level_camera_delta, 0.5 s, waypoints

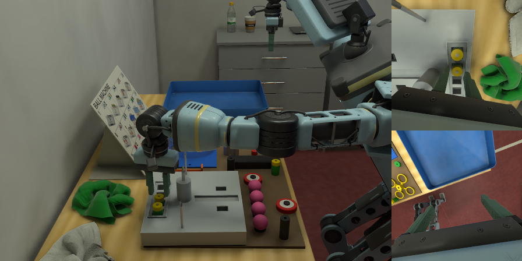R 308 434 1762, 0 100 0, 16 0 99, 110. L -120 634 967, 0 100 0, -97 0 24, 34. Base. Camera 728, -1 42 91, 100 3 0

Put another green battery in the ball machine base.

R500500500 L533409520500501500505 B500500500
